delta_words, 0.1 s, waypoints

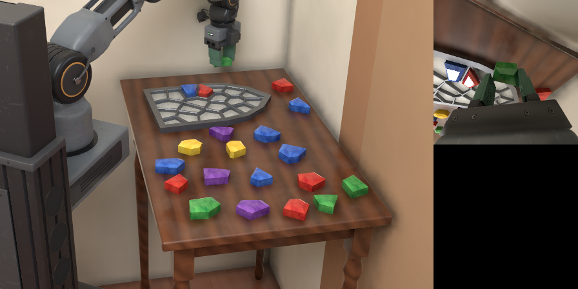R 37 821 1893, 1 100 0, 68 -1 73, 45. Base. Camera 1680, 1 50 86, 100 -3 0

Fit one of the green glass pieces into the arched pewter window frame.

R left 21 up 5 near 46 tipaway 0 close 8 B500500501
